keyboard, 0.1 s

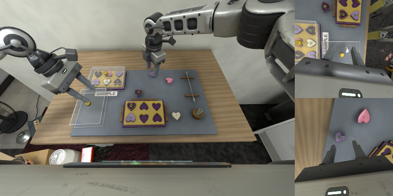R 25 406 421, 0 100 0, 56 0 -83, 51. L -218 344 236, 42 91 -7, -16 -1 -99, 46. Base. Head 0 58. Camera 480, 0 85 53, 100 0 0

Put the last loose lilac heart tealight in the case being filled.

R> d2 f6 w3 e1
